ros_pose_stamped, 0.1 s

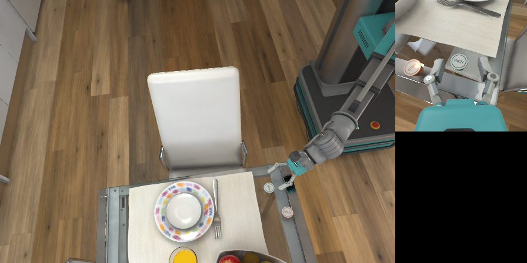R 591 -665 64, 30 -84 -45, -95 -33 -1, 50. Camera 882 -871 1006, -47 -2 -88, 12 99 -9
pose: {position: {x: 0.5914, y: -0.6652, z: 0.0641}, orientation: {x: 0.692, y: -0.498, z: 0.428, w: 0.299}}
gripper: {position: 0.0500}

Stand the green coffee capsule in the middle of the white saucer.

pose: {position: {x: 0.5919, y: -0.6658, z: 0.0640}, orientation: {x: 0.692, y: -0.498, z: 0.427, w: 0.300}}
